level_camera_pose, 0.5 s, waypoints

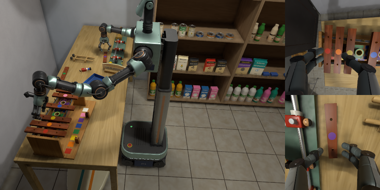R -312 1186 1946, 0 100 0, -100 0 -7, 47, tips 0 -33 145, 12 31 147, -12 32 147. L -524 953 856, -20 98 -9, 11 11 99, 45, tips 0 32 145, 12 -31 146, -12 -31 146. Base. Camera 1260, 4 67 74, 100 -5 0
R422796736500600500400500493047t500500500i500500500m500500500 L369738464480598491511511599045t500500500i500500500m500500500 B500500500

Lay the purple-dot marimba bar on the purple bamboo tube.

R422806738500600500400500494047t500502500i500498500m500498500 L369738464481598491511511599045
